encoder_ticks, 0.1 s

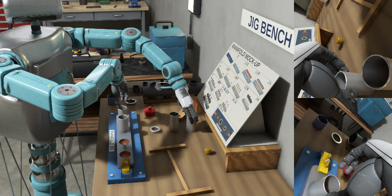R joints 89 20 -85 110 80 -57 -2, 384 70 130, 7 2 -100, -1 100 1, 51, tips 15 14 125, 21 80 125, 4 80 126. L joints 97 21 -112 61 96 -30 -24, 682 117 64, 29 18 -94, -51 86 0, 34, tips 16 -22 124, 21 -71 125, 3 -72 125. Torso joints 308. Base. Camera 809 -1063 713, -24 87 -43, 97 26 -1
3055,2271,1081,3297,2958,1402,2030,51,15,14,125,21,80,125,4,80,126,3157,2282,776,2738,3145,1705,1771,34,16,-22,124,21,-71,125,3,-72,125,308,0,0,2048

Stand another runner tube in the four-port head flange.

3089,2317,1122,3332,3019,1366,2017,51,15,14,125,21,80,125,4,81,126,3170,2287,777,2752,3142,1695,1782,20,16,-39,120,20,-60,122,4,-66,124,308,0,0,2048
